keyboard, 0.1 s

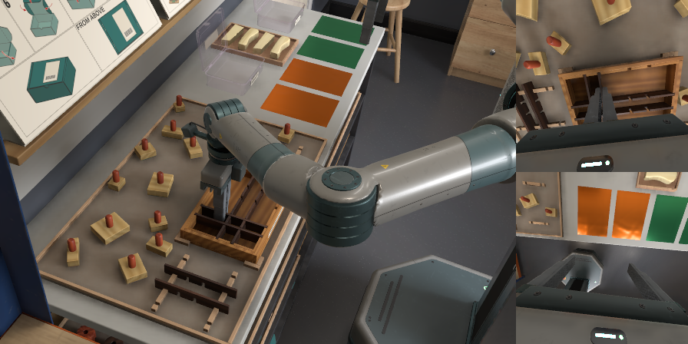R 358 692 1377, 0 100 0, 41 0 91, 128. L -8 915 885, 0 100 0, 35 0 94, 4. Base. Camera 953, 5 66 75, 100 -8 0

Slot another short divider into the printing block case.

L> z10
